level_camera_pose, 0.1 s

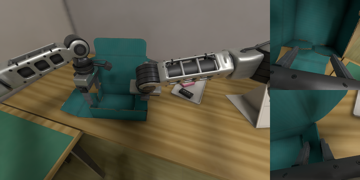R 42 350 352, 4 84 53, 100 1 -8, 30. L -182 339 342, 0 100 0, -8 0 -100, 86. Base. Head -4 43. Camera 1242, 0 68 73, 100 0 0
R510588338504584553600501492030 L455585336500600500492500400086 B500500500 E500500

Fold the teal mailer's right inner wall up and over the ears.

R511591338504585553600500492027 L455588335500600500492500400087
